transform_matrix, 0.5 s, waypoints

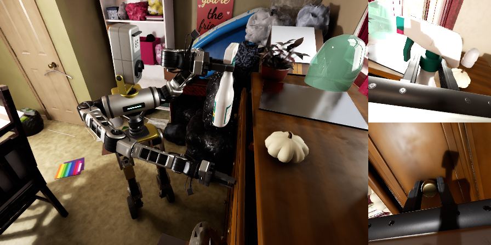R 677 222 60, 73 68 -6, -16 8 -98, 30. L 487 296 430, 53 84 -9, 85 -53 0, 36. Camera 969 -103 642, -73 34 -60, 43 90 -1
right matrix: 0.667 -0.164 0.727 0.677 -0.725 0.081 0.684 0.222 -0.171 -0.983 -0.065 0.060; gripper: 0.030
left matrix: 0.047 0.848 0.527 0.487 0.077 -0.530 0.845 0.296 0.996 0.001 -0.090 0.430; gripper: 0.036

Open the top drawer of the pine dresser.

right matrix: 0.670 -0.166 0.723 0.558 -0.722 0.077 0.687 0.083 -0.170 -0.983 -0.068 0.058; gripper: 0.000
left matrix: 0.044 0.848 0.528 0.485 0.074 -0.530 0.845 0.295 0.996 0.002 -0.086 0.432; gripper: 0.000
